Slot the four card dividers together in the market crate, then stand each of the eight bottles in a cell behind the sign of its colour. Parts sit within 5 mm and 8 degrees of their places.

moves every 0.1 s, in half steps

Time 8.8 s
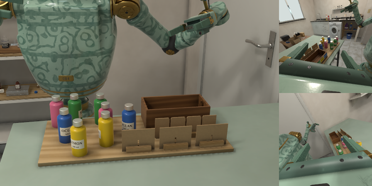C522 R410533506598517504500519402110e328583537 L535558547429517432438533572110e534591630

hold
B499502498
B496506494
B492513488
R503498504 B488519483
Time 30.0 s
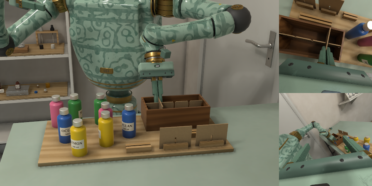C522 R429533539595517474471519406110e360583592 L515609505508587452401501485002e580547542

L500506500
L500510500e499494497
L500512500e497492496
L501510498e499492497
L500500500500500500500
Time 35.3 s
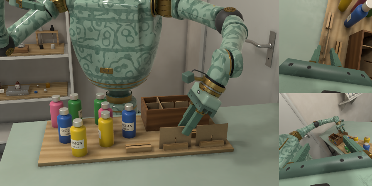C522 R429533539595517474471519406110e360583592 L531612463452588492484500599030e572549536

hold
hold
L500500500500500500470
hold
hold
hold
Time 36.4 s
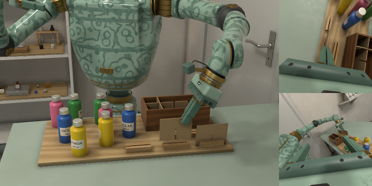C522 R429533539595517474471519406110e360583592 L531603464453587490481501598002e575545538

L498428538501470498500
L497452544500464500500
L498470546500462500500
L499480547500462500500
L497486548500460500500
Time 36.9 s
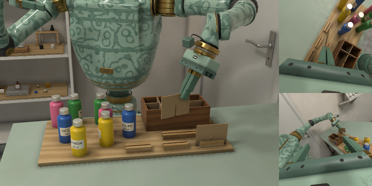C522 R429533539595517474471519406110e360583592 L530591475458588476451501587002e588540550

L497490548499460502500
L498494549500460500500
L498498549502462501500
L498500549502460501500
L498500549500460500500
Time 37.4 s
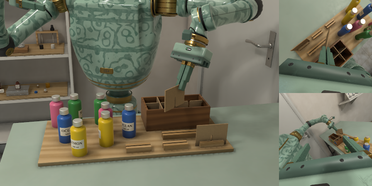C522 R429533539595517474471519406110e360583592 L529590487469587462424501564002e595540560

L498500549500460500500
L500500550500460500500
L501500548500460500500
L499500547500462500500
L499500545500464500500
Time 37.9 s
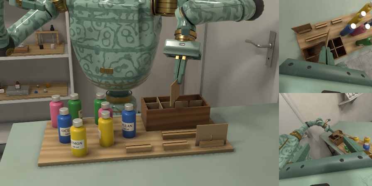C522 R429533539595517474471519406110e360583592 L529590500484587453406501534002e598541564

L500500541500468500500
L499500531500478500500
L500498521500486500500
hold
L501500503502498501500
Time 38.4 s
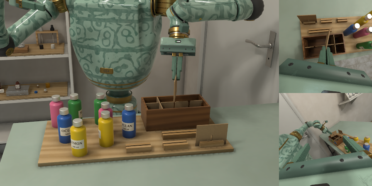C522 R429533539595517474471519406110e360583592 L528590507493587451401501516002e597541564

L500500500
hold
hold
L499502502
L499506502
L499510502499498502500
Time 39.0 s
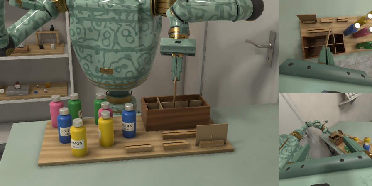C522 R429533539595517474471519406110e360583592 L528590507493587451401500516002e597541564

L500510500
L502512501
L502512501499500502500
L499510502
L499510502
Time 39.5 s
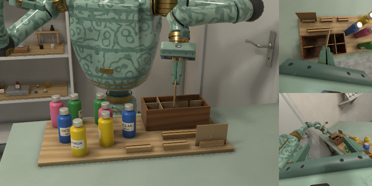C522 R429533539595517474471519406110e360583592 L528593507492587451401499515002e598541565

L499510502497500501500
L500510500
L502510501
L500506500
hold
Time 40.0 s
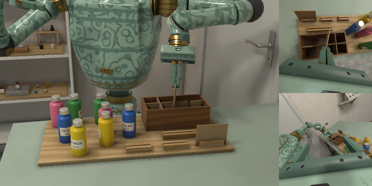C522 R429533539595517474471519406110e360583592 L528596507492586449401499515002e598542565

hold
L500502500502494501500
L497504501502486501500
L497506501500478500500
L495508502501472498500
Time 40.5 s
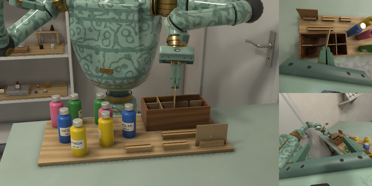C522 R429533539595517474471519406110e360583592 L528597507496586449400499506002e596542562

L495508502501468498500e477492458
L496512500500470500500e477492463
L496518500500478500500e483500473
L497528501500486500500
L499536502
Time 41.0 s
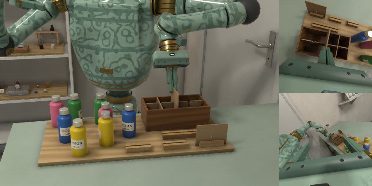C522 R429533539595517474471519406110e360583592 L527601507508586450401499483002e591542553

L500542500502498501500
L500538500
L500532500e493498492
L500520500500500500500e495492493
L500506500
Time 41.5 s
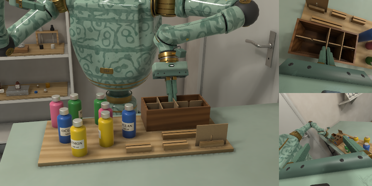C522 R429533539595517474471519406110e360583592 L527610507508586450402499482002e589543551

hold
hold
L500500500
L500506500e497494496
L500510500e497488494
L502510501e492490493
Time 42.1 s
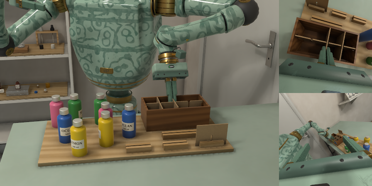C522 R429533539595517474471519406110e360583592 L527610507508586450402499482002e589542551

L500500500e499508502
Le503510504
hold
hold
hold
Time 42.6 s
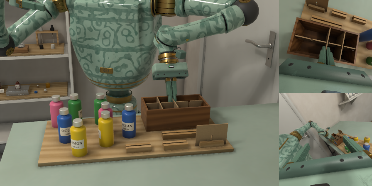C522 R429533539595517474471519406110e360583592 L527610507508586450402499482002e589543551

hold
L502500501500500500514
hold
hold
hold
L499490502
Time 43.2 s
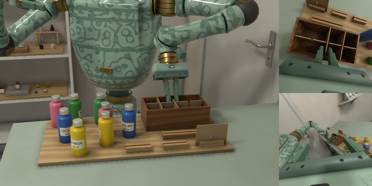C522 R429533539595517474471519406110e360583592 L527611507508586450402499482016e589543551

L499470502
L505456496500506500500
L514462483500520500500
L521478470500530500500
L524490463500536500500
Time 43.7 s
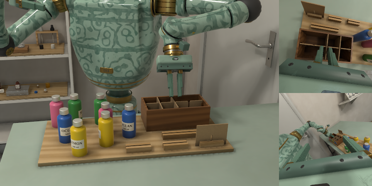C522 R429533539595517474471519406110e360583592 L529603504502587450400499494016e593541557

L525494461500540500514
L526496464500540500500
L525498466500540500500
L526498464501540498500
L526498464501540498500
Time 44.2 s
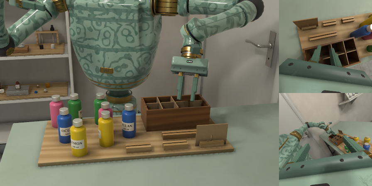C522 R429533539595517474471519406110e360583592 L536602494485587453405500530030e598541566

L526498464500540500500
L527498467500538500500
L527498467498540499500
L525500466500540500500
L525500466500540500500
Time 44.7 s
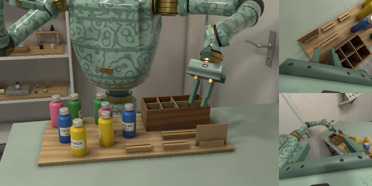C522 R429533539595517474471519406110e360583592 L544602485470587461421500562030e598541565

L524498468500540500500
L526498469498540499500
L526500469498540499500
L529500468501540498500
L529500468501540498500e470492454
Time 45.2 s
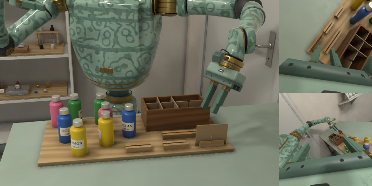C522 R429533539595517474471519406110e360583592 L551602476459587475448500585030e593541557

L527500467498540499500
L527498467498540499500
L526500473500536500500
L521500477498530499500
L516500484498520499500
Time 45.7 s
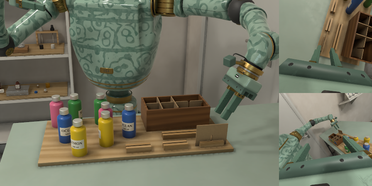C522 R429533539595517474471519406110e360583592 L558602468453587489478500598030e583541545

L510498490498512499500
hold
hold
hold
hold
hold
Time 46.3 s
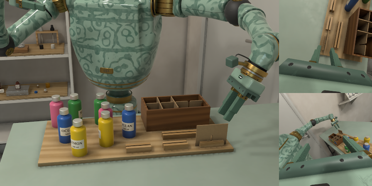C522 R429533539595517474471519406110e360583592 L559602467453588491484501599030e581541542

L495514502
L490528501
L488534501
L490532501
L495526502
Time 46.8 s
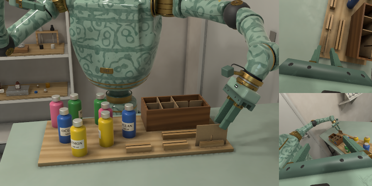C522 R429533539595517474471519406110e360583592 L557609467453588491484501599030e580544542

L497520501
L500510500
L501504503
hold
hold
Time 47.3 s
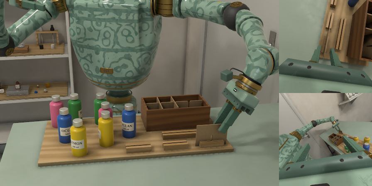C522 R429533539595517474471519406110e360583592 L557611467453588491484501599030e580545541

L500498500502500501470
hold
hold
hold
L502496501
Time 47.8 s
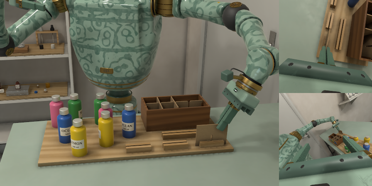C522 R429533539595517474471519406110e360583592 L557611467452588492484500599002e579545541

L500476500
L499452502498498499500
L495428513498490499500
L493416526501480498500
L487428536503470499500
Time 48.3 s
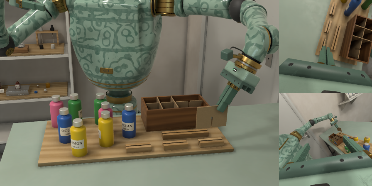C522 R429533539595517474471519406110e360583592 L556596470454588487473501596002e585539547

L483452543502464501500
L482472545500462500500
L482480545500460500500
L481486547502460501500
L481492547501460503500
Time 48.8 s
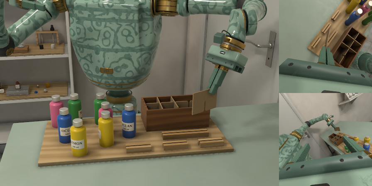C522 R429533539595517474471519406110e360583592 L550590482461588472441500581002e597539563

L482496545499460502500
L482498545500460500500
L484498546502460501500
L483498548502460501500
L483500548502460501500
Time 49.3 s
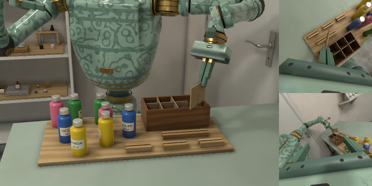C522 R429533539595517474471519406110e360583592 L546590494473587459416500555002e602542574

L484500546502460501500
L484500546500460500500
L484500546500462500500
L485500544499464502500
L488500539501468503500
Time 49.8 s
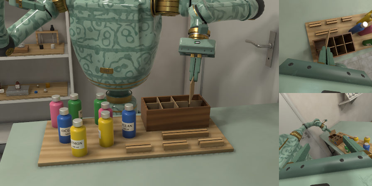C522 R429533539595517474471519406110e360583592 L541590506488587452403499524002e603542578

L492500527502476501500
L495500518501486498500
L497500510500494500500
hold
hold
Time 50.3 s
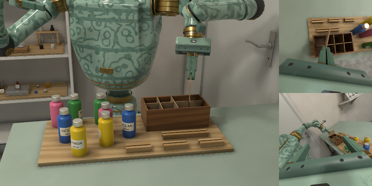C522 R429533539595517474471519406110e360583592 L540590509492587452401499514002e603542577

hold
hold
L499512502
L499524502
L497524501499498502500
L497518501499494502500
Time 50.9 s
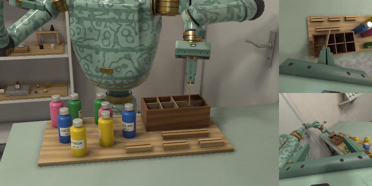C522 R429533539595517474471519406110e360583592 L540594509492587452401499514002e603542577

L497512501500486500500
L497508501500478500500
L496506500500470500500
L495510502500468500500
L495516502500472500500
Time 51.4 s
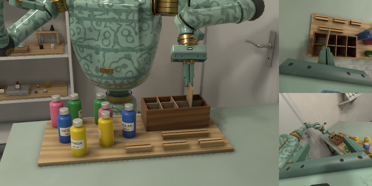C522 R429533539595517474471519406110e360583592 L539596509502587451400498493002e600542571

L496522500500478500500
L497530501502486501500
L500540500e493500483
L502546501e494500490
L500544500
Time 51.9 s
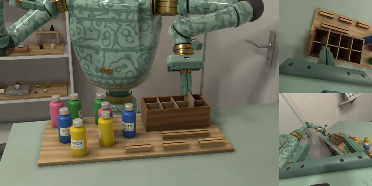C522 R429533539595517474471519406110e360583592 L539605509507587452402498482002e598542565

L499538502
L499528502
hold
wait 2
L500500500500500500500
hold
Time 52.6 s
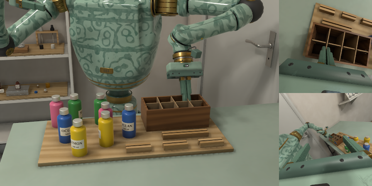C522 R429533539595517474471519406110e360583592 L539610509507587452402499482002e597543564

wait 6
L500500500500500500514
hold
hold
hold
hold
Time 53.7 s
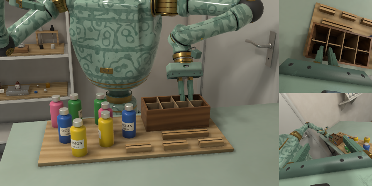C522 R429533539595517474471519406110e360583592 L539610509507587452402499482016e597543564

L499484502
L499466502
L485444494500504500500
L462430486500508500530
L432436474501514498500
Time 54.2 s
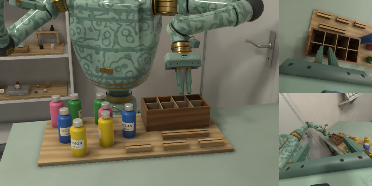C522 R429533539595517474471519406110e360583592 L535600508506587451401498485024e596540562

L408456464501520498500
L395476459501522498500
L392488460500524500500e422474417
L391492462500524500500
L389496461500524500500
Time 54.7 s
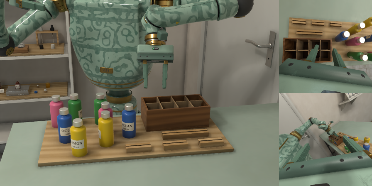C522 R429533539595517474471519406110e360583592 L509593497498588452400500504046e578534541

L389500461500524500500
L390500459499524502500
L396500462497522501500
L405500465497520501500
L426500473499516502500
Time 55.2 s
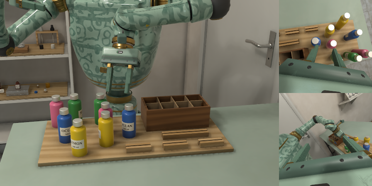C522 R429533539595517474471519406110e360583592 L481593486489587453403501524046e556534527

L451500480499512502500
L476500489
L491500495
hold
hold
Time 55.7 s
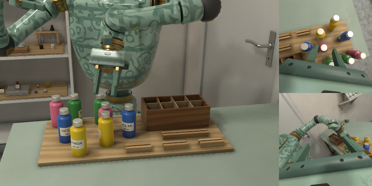C522 R429533539595517474471519406110e360583592 L474593483486587453404500529046e550535525

L502498501
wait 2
L500502500
L500512496e498500499
L501522489
L502526488499500502500
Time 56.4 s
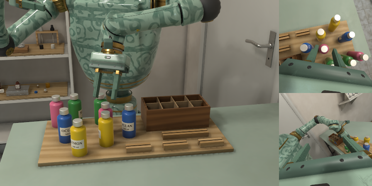C522 R429533539595517474471519406110e360583592 L474595482486587453404500529046e550535525

L500528491
L500524496
L500520500
L502510501
hold
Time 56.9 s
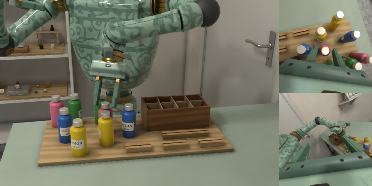C522 R429533539595517474471519406110e360583592 L474601481486587453404500529046e550539525

hold
hold
L500500500500500500474
hold
hold
